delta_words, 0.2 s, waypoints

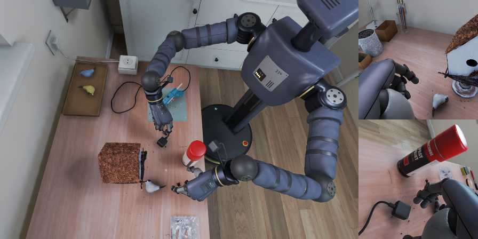R 19 784 332, -17 97 -18, 70 0 -72, 55, tips 15 12 124, 24 82 125, 6 82 125, -10 40 66, -21 39 60. L 99 670 89, -38 88 30, 66 3 75, 46, tips 15 -5 125, 15 -88 125, 6 -44 74, -10 -40 66, -22 -39 59. Camera 908, 12 90 42, 99 -13 0

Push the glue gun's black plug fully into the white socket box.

R right 9 down 17 near 22 ccw 4 open 2t500499500i500500500m500500500r500500500l500500500 L left 22 down 41 near 17 tipaway 5 ccw 3 tipleft 6 open 1t500501500i500499500m500500500r500500500l500500500
